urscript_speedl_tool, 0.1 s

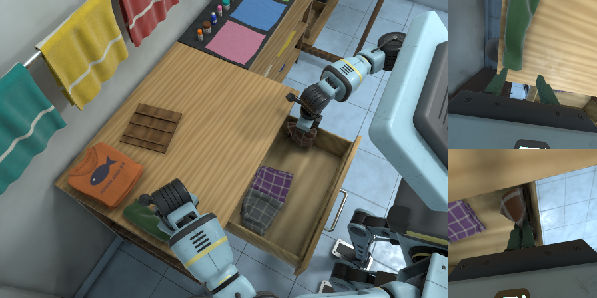R 279 1062 661, 2 100 8, 48 -8 87, 4. L -126 903 258, 0 100 1, 50 -1 87, 60. Base. Camera 1811, -1 88 48, 100 2 0

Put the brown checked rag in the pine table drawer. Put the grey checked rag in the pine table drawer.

speedl(in_tool([0.012, -0.067, 0.028, -0.15, 0.03, 0.00]), a=5) # right
rq_move(244) # right
speedl(in_tool([0.000, 0.000, 0.000, 0.00, 0.00, 0.00]), a=5) # left
rq_move(115) # left
set_base([0.000, 0.000, 0.00])
